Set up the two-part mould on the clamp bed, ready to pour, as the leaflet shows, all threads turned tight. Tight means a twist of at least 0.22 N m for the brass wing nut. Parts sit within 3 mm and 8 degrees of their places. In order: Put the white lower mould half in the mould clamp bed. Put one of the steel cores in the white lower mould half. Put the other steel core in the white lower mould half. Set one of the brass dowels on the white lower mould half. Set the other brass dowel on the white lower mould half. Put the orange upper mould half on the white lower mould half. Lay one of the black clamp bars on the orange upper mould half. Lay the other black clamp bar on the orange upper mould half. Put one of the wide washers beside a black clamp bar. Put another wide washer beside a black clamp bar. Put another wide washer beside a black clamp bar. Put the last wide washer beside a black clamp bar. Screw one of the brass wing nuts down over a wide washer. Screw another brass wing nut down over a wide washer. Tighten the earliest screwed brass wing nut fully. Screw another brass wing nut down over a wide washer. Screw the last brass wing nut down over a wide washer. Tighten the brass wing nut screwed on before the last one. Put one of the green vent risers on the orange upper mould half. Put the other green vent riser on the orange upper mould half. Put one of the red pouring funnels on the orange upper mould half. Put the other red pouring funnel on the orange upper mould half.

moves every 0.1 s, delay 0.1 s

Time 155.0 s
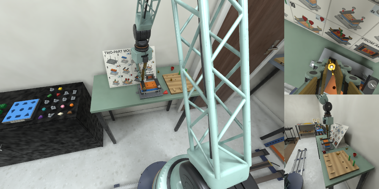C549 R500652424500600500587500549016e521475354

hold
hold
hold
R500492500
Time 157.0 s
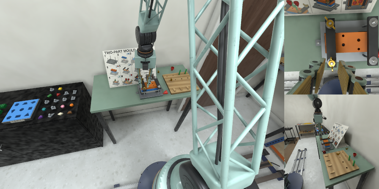C549 R505646398500600500600500502035e524462336

hold
R500506500
R500511500500501500500
R500514501
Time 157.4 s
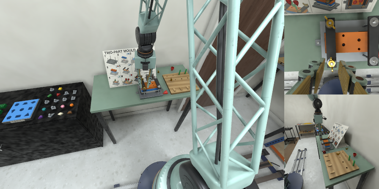C549 R505647398500600500600500502035e524463337

R500511500
R500507500
R500504500
R500502500
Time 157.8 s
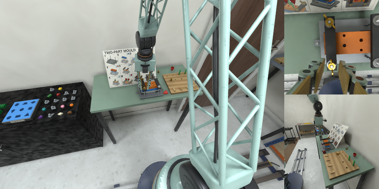C549 R505652398500600500600500501035e523465341

hold
hold
R500500500500500500473
hold
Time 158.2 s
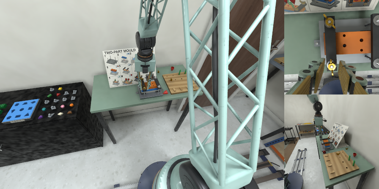C549 R505652398500600500600500501035e523466341

hold
hold
hold
hold
R500500500500502500500
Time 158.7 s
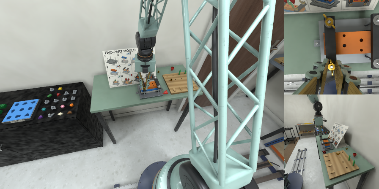C549 R505652398500600500600500501016e523466341

R500500500500514500500
R500500500500528500500
R500500500500534500500
R500500500500535500500
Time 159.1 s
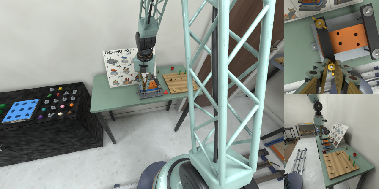C549 R505652398500600500597500474016e523466341

R500500500500535500500
R500500500500534500500
R500500500500526500500
R500500500500517500500
